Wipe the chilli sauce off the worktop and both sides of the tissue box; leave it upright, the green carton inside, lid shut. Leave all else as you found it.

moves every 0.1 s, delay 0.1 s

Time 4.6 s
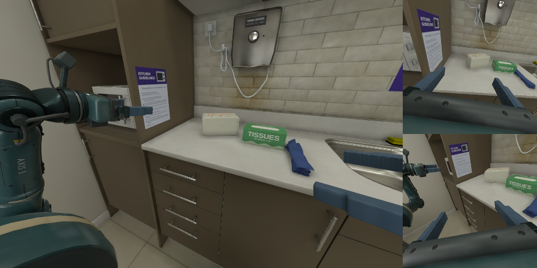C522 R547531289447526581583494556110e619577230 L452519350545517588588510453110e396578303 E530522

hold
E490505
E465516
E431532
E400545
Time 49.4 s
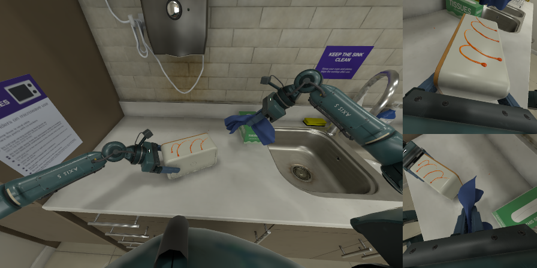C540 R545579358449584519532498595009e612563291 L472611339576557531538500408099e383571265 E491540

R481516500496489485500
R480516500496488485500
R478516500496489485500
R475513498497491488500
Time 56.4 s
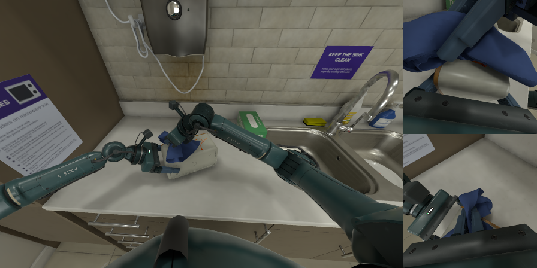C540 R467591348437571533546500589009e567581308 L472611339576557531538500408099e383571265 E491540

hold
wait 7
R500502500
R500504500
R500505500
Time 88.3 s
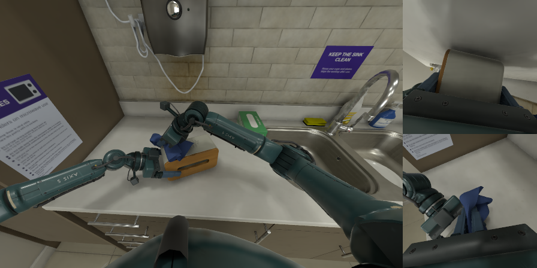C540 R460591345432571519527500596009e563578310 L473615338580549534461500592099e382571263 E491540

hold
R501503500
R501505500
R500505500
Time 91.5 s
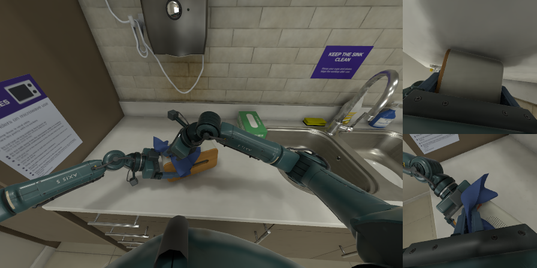C540 R467592327431569521527499596009e574582306 L473615337580550533462499592099e382570264 E491540

R510508517
R517508539
R518509537
R512509515
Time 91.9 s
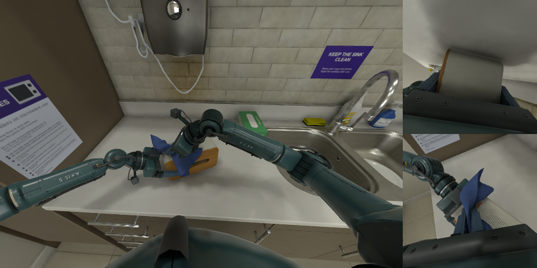C540 R472592339430569519526501597009e577580306 L474615339580550534461500592100e383571264 E491540

R501508482
R497507466
R495508462
R500508484
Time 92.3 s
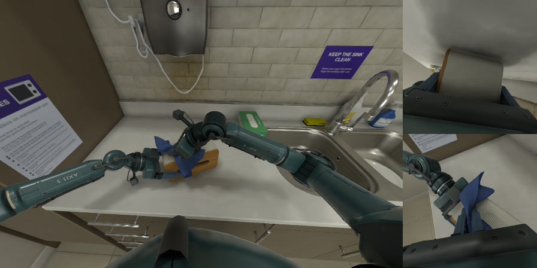C540 R471592329431569521528498596009e577581305 L473615337580550534462499592100e382571263 E491540

R507508510
R513508527
R516509533
R513509525
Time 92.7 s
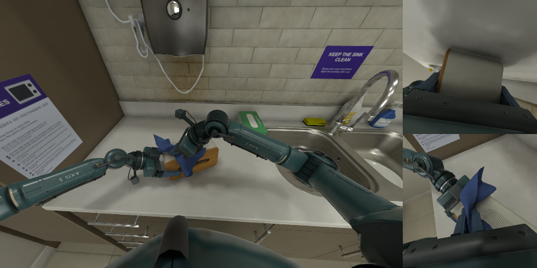C540 R475592338430569518526501597009e579580305 L474615339580550534461500592100e383571264 E491540

hold
hold
hold
hold
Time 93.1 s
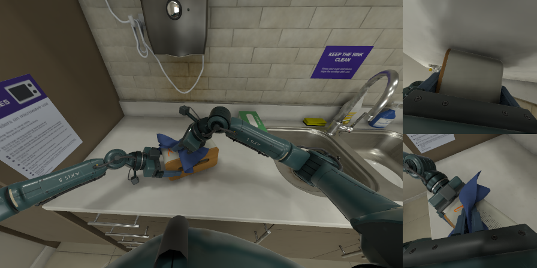C540 R475592339430569519526500597009e580579305 L474615338580550534461500592099e382571264 E491540

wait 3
R510493506
R519479510500500497500
R530475511499498494500
R541485512498497489500
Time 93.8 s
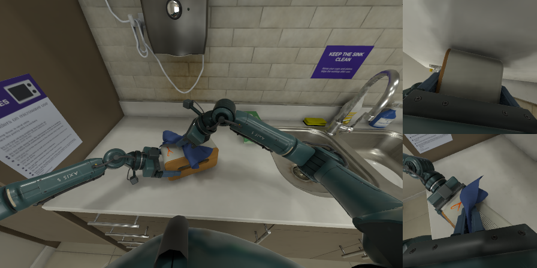C540 R483585342434573518526500597009e583574307 L473615338580551533461500592099e382570264 E491540

R549492514497496487500
R553497515497496486500
R554499515497496485500
R554499515496495485500
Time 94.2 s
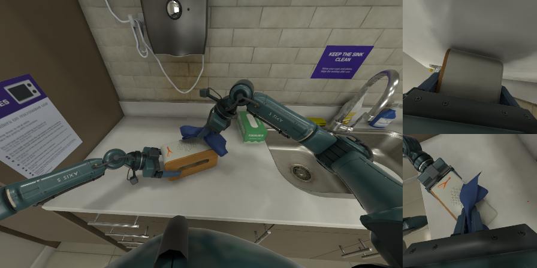C540 R505583348450586512521499598009e592565306 L473615338580550533461500592099e382570264 E491540

R554498515496495485500
R553499515497496485500
R549502514498496486500
R540506512498496488500
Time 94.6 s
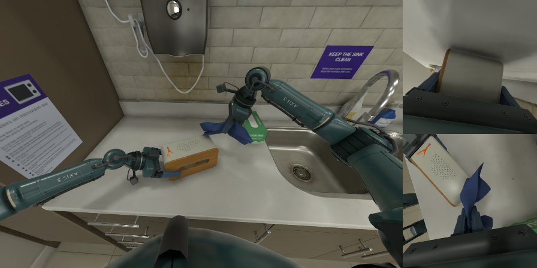C540 R530584355470595505514500599009e597558306 L473615338580550533461500592099e382570264 E491540

R518514507498498493500
R494519501
R472514492
R459505486501500500500
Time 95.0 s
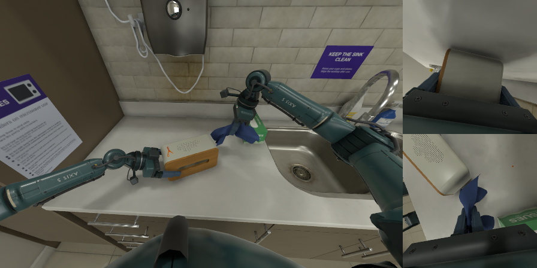C540 R528589355474597503513501599009e594560307 L473615338580550533461500592099e382570264 E491540

R453501483
R453500483
R454501483500499500500
R454500483500500501500
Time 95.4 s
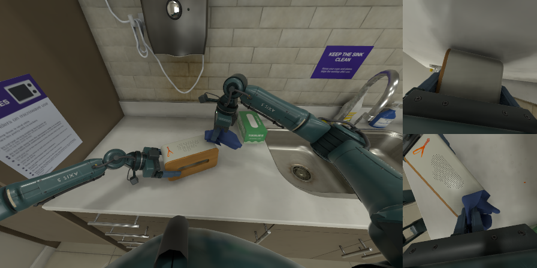C540 R505590347474597503513500599009e583561312 L473615338580550533461500592099e382570264 E491540

R453500483500502505500
R452500482500505509500
R452501482500506511500
R452500483501506512500
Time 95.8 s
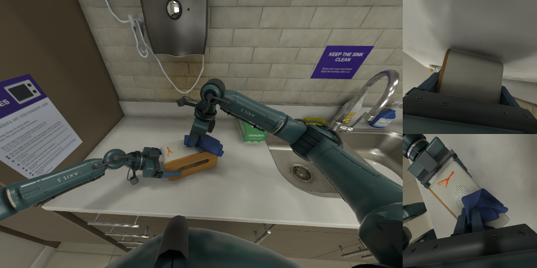C540 R487590341465593505519502598009e572564314 L473615338580550533461500592099e382570264 E491540

R453500485501507512500
R457499489500506512500e478515498
R464501499500504508500
R471502510
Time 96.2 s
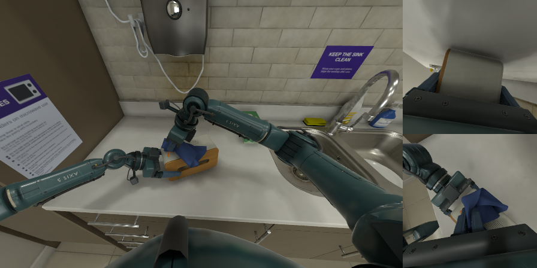C540 R469590337451587509526505596009e563569314 L473615338580550533461500592099e382570264 E491540

R478504515
R485505515
R493503509
hold
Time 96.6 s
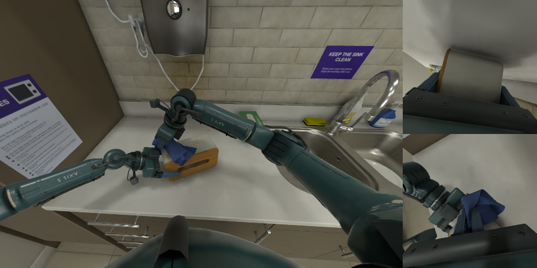C540 R462591343451587509527505596009e556568315 L473615338580550533461500592099e382570264 E491540

hold
hold
R500501500
hold
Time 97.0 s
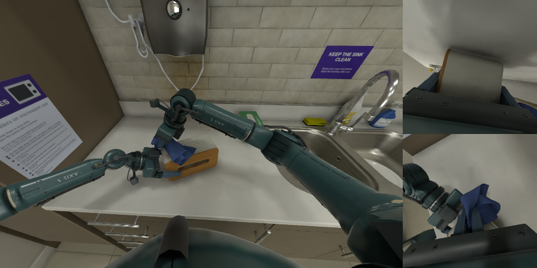C540 R462591343451587510527505596009e556568315 L473615338580550533461500592099e382570264 E491540

hold
hold
hold
hold
